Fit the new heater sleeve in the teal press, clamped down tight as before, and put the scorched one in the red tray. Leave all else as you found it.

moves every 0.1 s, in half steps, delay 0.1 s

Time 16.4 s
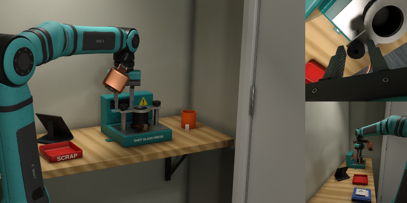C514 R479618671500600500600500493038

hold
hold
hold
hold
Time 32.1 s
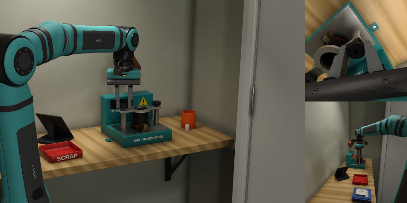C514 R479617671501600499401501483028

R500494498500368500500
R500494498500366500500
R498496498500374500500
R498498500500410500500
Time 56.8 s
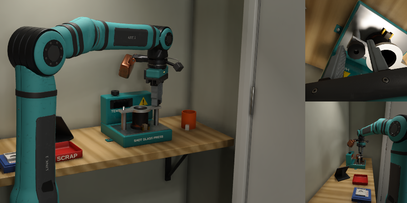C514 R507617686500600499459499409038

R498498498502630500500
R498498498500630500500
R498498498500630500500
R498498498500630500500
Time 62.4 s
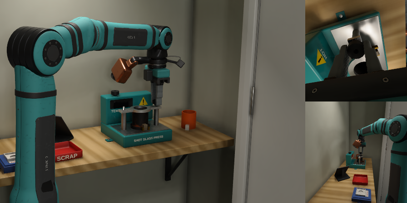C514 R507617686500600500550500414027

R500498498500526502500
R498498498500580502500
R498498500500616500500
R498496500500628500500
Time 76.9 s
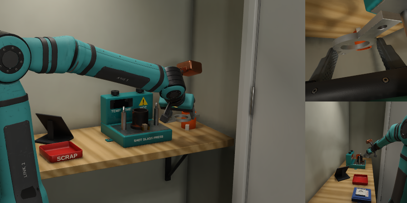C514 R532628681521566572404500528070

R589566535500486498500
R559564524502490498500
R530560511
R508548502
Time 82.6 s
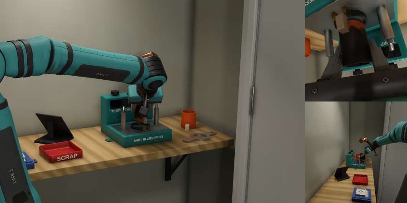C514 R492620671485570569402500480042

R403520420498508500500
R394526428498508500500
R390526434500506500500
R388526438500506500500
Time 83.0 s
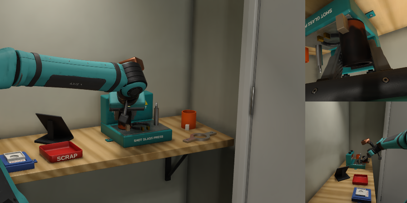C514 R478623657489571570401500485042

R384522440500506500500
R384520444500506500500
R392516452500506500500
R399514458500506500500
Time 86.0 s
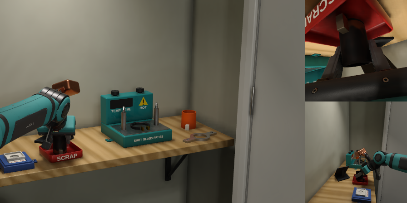C514 R430638639496571571400500494042

hold
hold
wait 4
R502498500
hold
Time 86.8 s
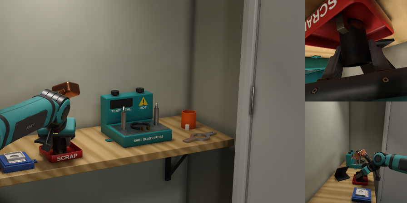C514 R430639639496571571400500494042

hold
hold
R500500502500500500530
hold
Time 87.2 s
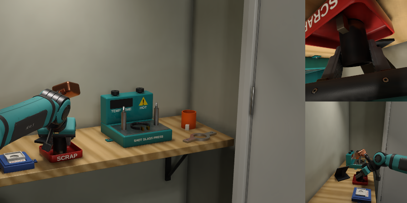C514 R430639639496571571400500494042

hold
hold
hold
hold
R500484488
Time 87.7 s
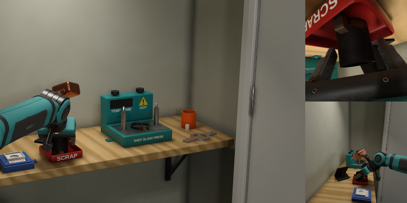C514 R430639639496571571400500494072

R501466474
R504450454502500498500
R506444440
R506448436
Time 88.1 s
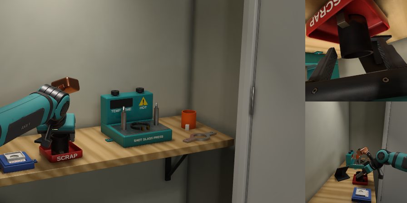C514 R430633634496570571400500494072

R504464448500502500500
R505478464
R507488474
R509492476
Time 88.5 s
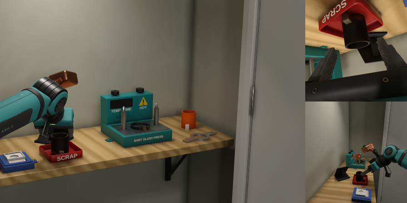C514 R431627625496570572400500494072

R507494476500502500500
R507494476
R507492476
R511492480500502500500
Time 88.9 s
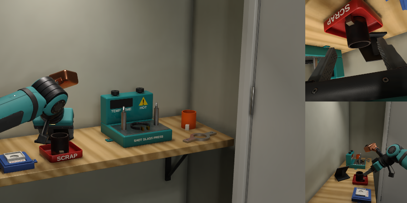C514 R431626620497570572400500495072

R518492489
R532492497502502500500
R542492503
R546492506502502500500
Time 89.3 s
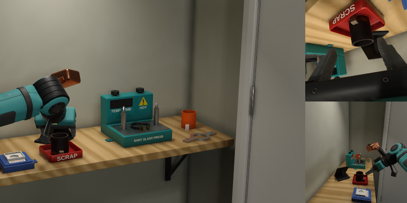C514 R434625618497569573400500496072

R554492512
R577492531502504500500
R602492554
R617494572502504500500
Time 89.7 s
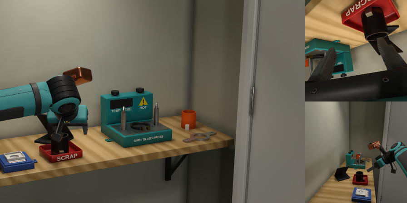C514 R444623622498568573400500497072

R619494580502504500500
R617494582504506500500
R617494582
R617494582504506500500
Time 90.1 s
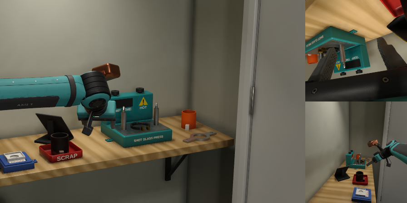C514 R464622635500567574400500500072

R617494582
R617494582504506498500
R617494582
R617494582506506498500
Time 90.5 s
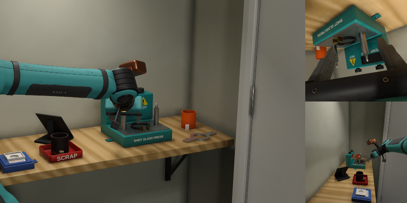C514 R484621649502566575400500502072

R617494582
R615494582504504500500
R615494580504504500500
R615492580504506500500
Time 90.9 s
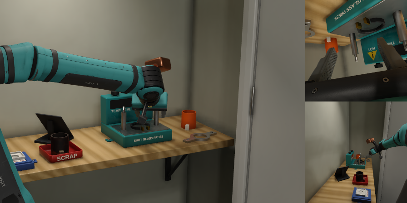C514 R505621664503565576400500504072

R613494580504506500500
R613496584504504498500
R607500586506504498500
R593508589506504498500
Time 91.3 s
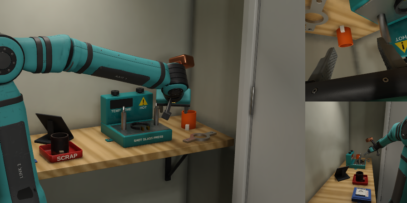C514 R524620678505563577400500507072

R575520591504506500505
R551532594504506500500
R529540589
R509538570504504498500
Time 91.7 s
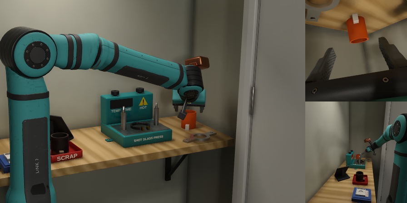C514 R537625694507562578400500510077

R496530550
R493516526
R494506510502500500503
hold
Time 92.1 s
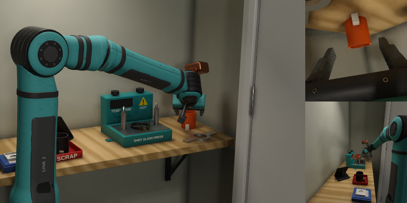C514 R538630702509560579401500511078

hold
R498496498
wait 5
R496496498
R496494496
hold
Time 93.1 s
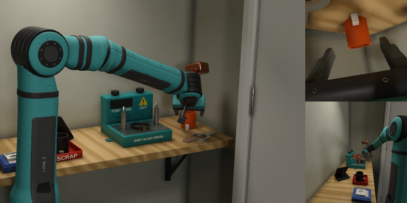C514 R538630702508560579401500511080

hold
hold
R498500502
R497506516
R499516532500498500497
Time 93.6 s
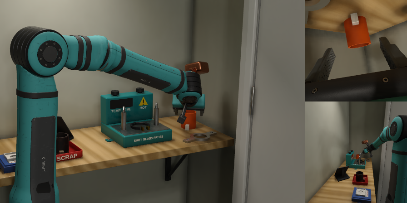C514 R537629702509560579401500511080

R500526550
R502534562500498500496
R502534566
R504530562500500498497
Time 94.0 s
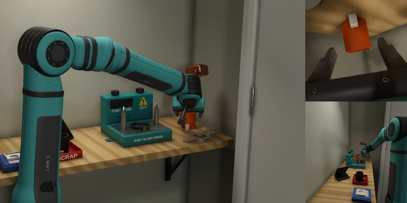C514 R538634709508560579400500510073

R502524554
R502520542
R499512526
hold
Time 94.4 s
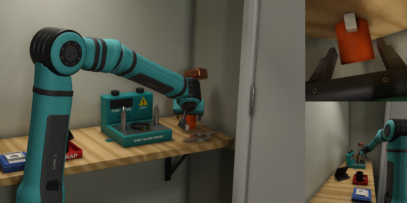C514 R539639719508561579400500510070

hold
R498496500500500500470
hold
hold
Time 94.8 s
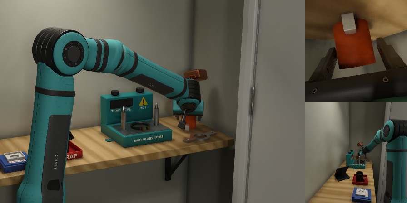C514 R539640721508560579400500510067

hold
hold
hold
hold
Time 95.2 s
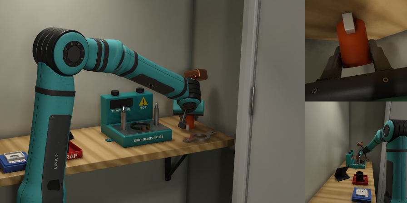C514 R539640721508561579400500510043

R498478496
R498458488500498500496
R499442464502488500500
R496440434502478500500
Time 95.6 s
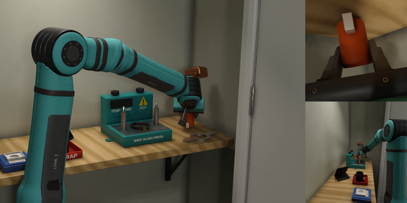C514 R539636720507561579400500509043

R481448405500468500500
R462452389500464500500
R444456380500464500500
R434458378500468500500
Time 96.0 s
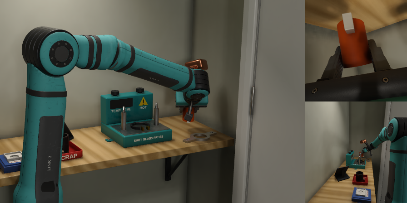C514 R536627705493560580400500492042

R426458379500470500500
R418460385498470500500
R406464393498466500500
R395472406498462502500
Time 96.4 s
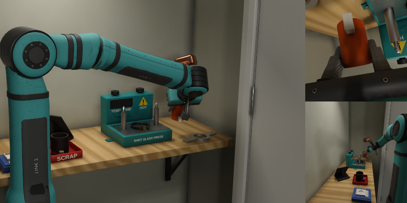C514 R523621684480560577403501474042

R384488438498458502500
R377502474498456502500
R384516508500462500500
R399520526500472500500
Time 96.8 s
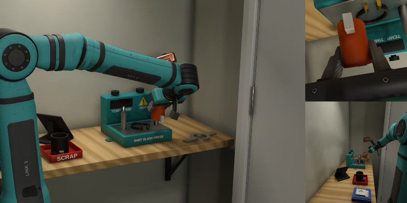C514 R504619675462560570412500452042

R425522533500484500500
R447518534500492502500
R471512523
hold
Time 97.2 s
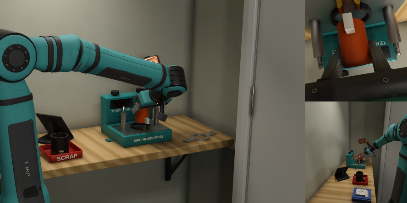C514 R492623681455560566417500444042

R494500502
hold
hold
hold
R498504498
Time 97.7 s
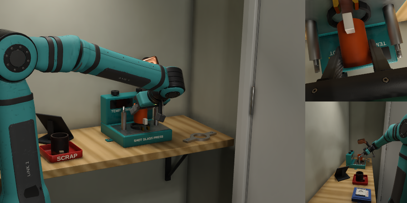C514 R491623682455560566417500444042

R498510498502502500500
R498516498
R498518498
R498516500
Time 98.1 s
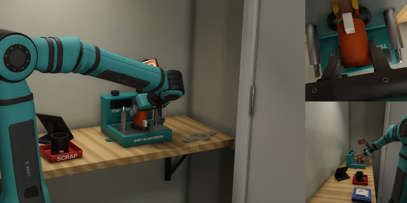C514 R491625681455559567417500444042

R498516500
hold
R498504498
hold
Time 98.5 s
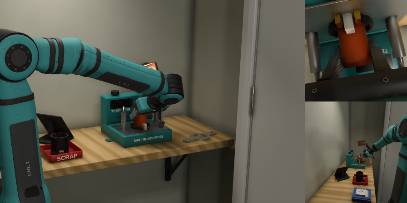C514 R491628682455560567417500444042

hold
R498500498500500500526
hold
hold
hold
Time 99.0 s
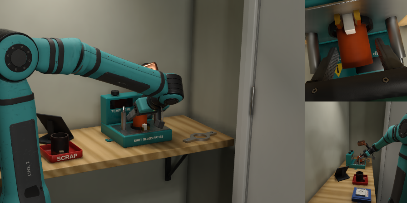C514 R491628682455560567417500444068

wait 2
R508488486
R519478471
R538470447500504500500
R550470432498508500500
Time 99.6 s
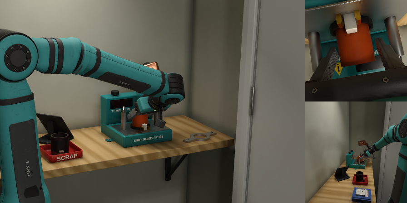C514 R492627680455560567417500444068

R563486430498520500500
R568504438496532500500
R577520461496540498500
R587526483494544498500
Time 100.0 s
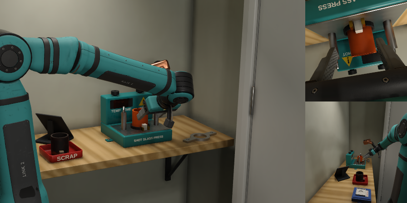C514 R502625669462560570412499453068

R602532508494544498500
R613536524496542498500
R621538534496540498500
R621536540496538498500
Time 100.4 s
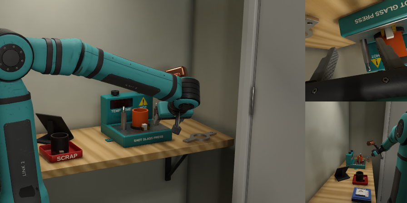C514 R518630668480562576403499476068

R616534544496538498500
R609530544496540498505
R583522535498540498500
R555512522498540498520
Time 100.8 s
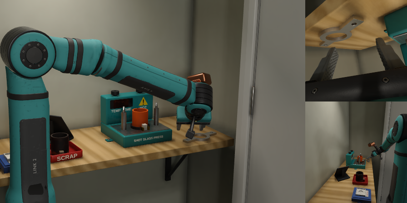C514 R538636675497564576400499498072

R526502509498532498500
R506498502498524498500
hold
hold
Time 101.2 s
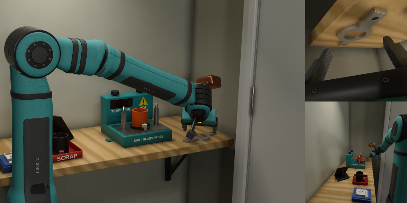C514 R546638678512566575402499517092

R498498500500502498500
hold
hold
hold
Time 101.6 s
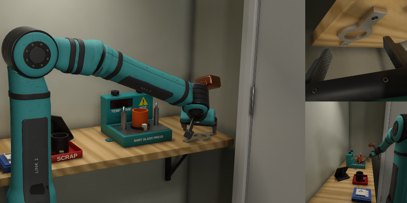C514 R546638678515565574402500520092

R501506514
R503514526500500500497
R505524538
R505528538500502500500
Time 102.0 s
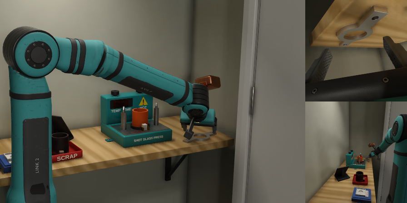C514 R546639680515566574402500520092

R505528530500502500495
R503526522
R500516512
R498506504
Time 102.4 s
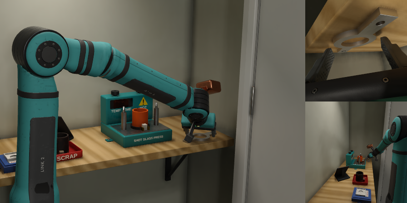C514 R547644686516566574402500521084

hold
R498498498500500500472
hold
hold
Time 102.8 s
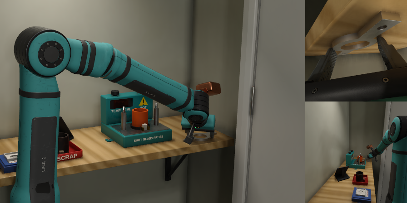C514 R547645686516566574402500521070

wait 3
R496476500
R490454498
R468424491500504498500
R445408484500508498500
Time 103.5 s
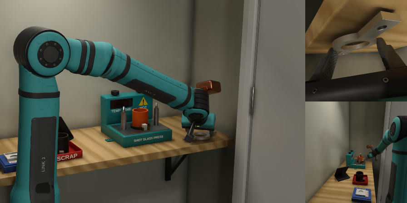C514 R547643687515566574402500521070

R419404475500512498500
R405408469502514500500
R393420458502514500500
R390430450502514500500
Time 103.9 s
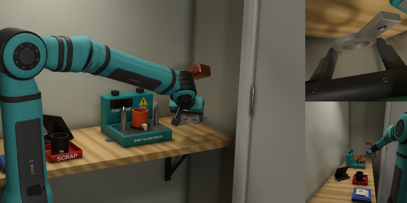C514 R536628683520566572404500527070

R384442446500514500500
R380450452500514500500
R379454476500514500500
R382452504500514500500
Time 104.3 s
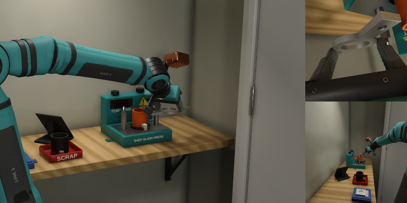C514 R516617675527565571406500535070

R397458528500514500500
R417468537500512502500
R445490532
R467510521
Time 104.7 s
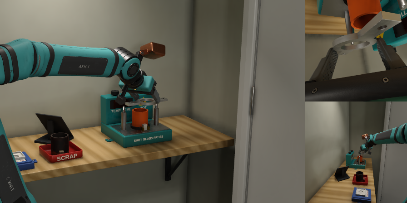C514 R498610678533566568410501543070

R486516509
hold
hold
hold
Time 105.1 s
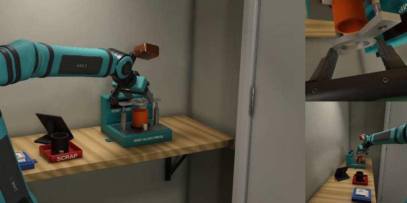C514 R494612681533566568410500544070

hold
hold
hold
R500498496
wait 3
R500498498
R500500498500502500500
R500504498
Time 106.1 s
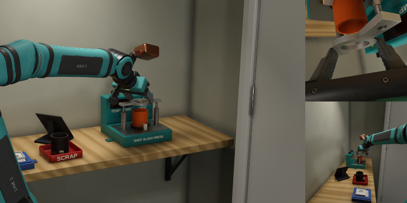C514 R494613680533566568410500544070

R500508496
R500510496
R500510498
R498510498
